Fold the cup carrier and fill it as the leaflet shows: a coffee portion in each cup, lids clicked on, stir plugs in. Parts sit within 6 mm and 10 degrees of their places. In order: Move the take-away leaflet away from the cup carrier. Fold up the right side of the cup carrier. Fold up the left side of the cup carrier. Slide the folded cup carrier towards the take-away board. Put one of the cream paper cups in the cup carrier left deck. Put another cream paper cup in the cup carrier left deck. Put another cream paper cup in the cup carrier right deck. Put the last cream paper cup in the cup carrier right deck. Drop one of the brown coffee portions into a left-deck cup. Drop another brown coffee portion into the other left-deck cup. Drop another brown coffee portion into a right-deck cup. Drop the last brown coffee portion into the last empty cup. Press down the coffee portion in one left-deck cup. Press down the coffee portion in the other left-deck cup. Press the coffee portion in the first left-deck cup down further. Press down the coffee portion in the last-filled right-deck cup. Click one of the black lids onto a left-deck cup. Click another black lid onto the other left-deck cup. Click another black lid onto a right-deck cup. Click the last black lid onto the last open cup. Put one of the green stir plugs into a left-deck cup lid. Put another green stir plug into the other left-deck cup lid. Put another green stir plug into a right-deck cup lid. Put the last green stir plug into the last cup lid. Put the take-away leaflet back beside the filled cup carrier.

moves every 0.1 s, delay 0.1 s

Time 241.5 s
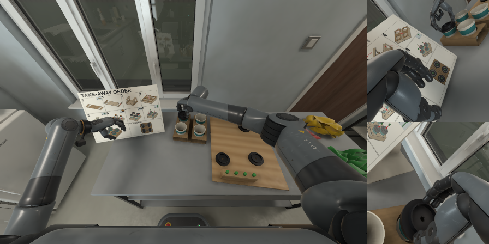C549 R503634390498600499439499580053t515511624i526579625m506583625r487542557e577570304 L419626343521597513440524423044t517483624i526423624m506423624r485423621e403605234 E500549

hold
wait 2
R500500499t503526496r500501500
R500499499t503520498i499493499m500490498r500500502
Rt502507500i500501500m500497499r500499505
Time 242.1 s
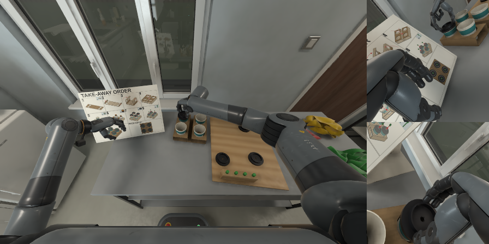C549 R503634390498600499439499579053t515511624i526579625m506583625r486543557e578570304 L419626343521597513440524423044t517483624i526423624m506423624r485423621e403605234 E500549

Rt502499500i501506500m500502500r500498509
Rt501498500i501506500m500502500r500498507
R501498500t500496500i501506500r500499505
R502487499t500497500i500502500
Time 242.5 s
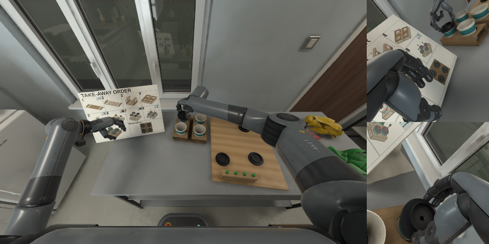C549 R503634390498600499439500579058t517510624i527584625m506585625r487540566e578570304 L419626343521597513440524423044t517483624i526423624m506423624r485423621e403605234 E500549

R504477495t500499500
R514479482
R525488469
R531497462
